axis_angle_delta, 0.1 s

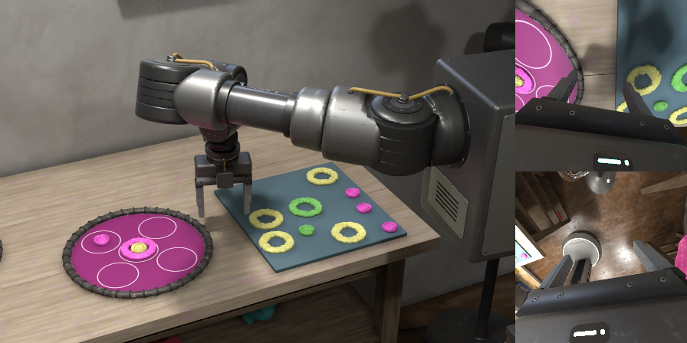R 447 -379 326, 0 0 -100, 0 -100 0, 110. L 479 428 50, 0 0 -100, -16 -99 0, 82. Camera -933 779 1010, 82 -25 -51, -29 -96 -1

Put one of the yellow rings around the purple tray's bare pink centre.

right position: 0.0 0.0 0.1; rotation: 0.09 -0.36 -0.93 0.1
left position: -0.6 -6.1 0.1; rotation: -0.08 0.03 -1.00 6.0
